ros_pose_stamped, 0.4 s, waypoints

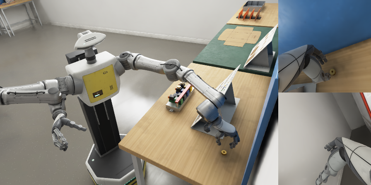R 529 -325 301, 85 42 -31, 48 -86 17, 104, tips 9 -10 133, 25 112 135, 7 113 135, -11 113 131. L 878 285 76, 0 0 -100, -77 -64 0, 39, tips 14 -23 134, 25 -78 135, 7 -79 135, -11 -43 71. Base. Camera 1237 -404 935, -70 43 -57, 59 80 -11
right_pose: {position: {x: 0.5289, y: -0.3252, z: 0.3011}, orientation: {x: -0.768, y: -0.253, z: -0.583, w: 0.081}}
right_gripper: {position: 0.1037}
right_thumb: {thumb_x: 0.0088, thumb_y: -0.0100, thumb_z: 0.1331}
right_index: {index_x: 0.0249, index_y: 0.1122, index_z: 0.1349}
right_middle: {middle_x: 0.0065, middle_y: 0.1127, middle_z: 0.1353}
right_ring: {ring_x: -0.0114, ring_y: 0.1131, ring_z: 0.1313}
left_pose: {position: {x: 0.8779, y: 0.2854, z: 0.0757}, orientation: {x: 0.904, y: -0.427, z: 0.000, w: 0.001}}
left_gripper: {position: 0.0392}
left_thumb: {thumb_x: 0.0141, thumb_y: -0.0232, thumb_z: 0.1339}
left_index: {index_x: 0.0251, index_y: -0.0784, index_z: 0.1354}
left_middle: {middle_x: 0.0071, middle_y: -0.0788, middle_z: 0.1353}
left_ring: {ring_x: -0.0109, ring_y: -0.0434, ring_z: 0.0712}
base: {forward: 0.0000, left: 0.0000, turn_left: 0.000}

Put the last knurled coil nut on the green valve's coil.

right_pose: {position: {x: 0.5290, y: -0.3254, z: 0.3010}, orientation: {x: -0.768, y: -0.253, z: -0.583, w: 0.080}}
left_pose: {position: {x: 0.8769, y: 0.2849, z: 0.0109}, orientation: {x: 0.904, y: -0.427, z: -0.002, w: 0.001}}
left_gripper: {position: 0.0390}
left_thumb: {thumb_x: 0.0137, thumb_y: -0.0231, thumb_z: 0.1338}
left_ring: {ring_x: -0.0108, ring_y: -0.0434, ring_z: 0.0713}
